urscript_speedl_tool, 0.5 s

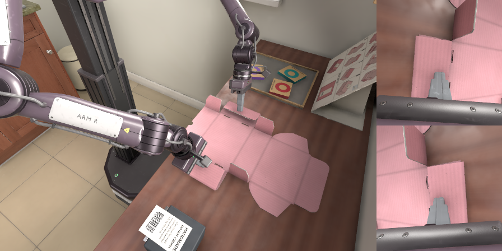R 39 643 374, 41 90 15, -51 37 -78, 0. L 203 645 628, 3 90 -44, -50 -37 -78, 0. Base. Camera 679, -1 77 64, 100 1 0

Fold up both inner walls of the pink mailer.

speedl(in_tool([0.009, 0.004, -0.029, -0.05, 0.00, -0.02]), a=5) # right
rq_move(255) # right
speedl(in_tool([0.008, -0.003, -0.028, 0.05, 0.00, 0.01]), a=5) # left
rq_move(254) # left
set_base([0.000, 0.000, 0.000])
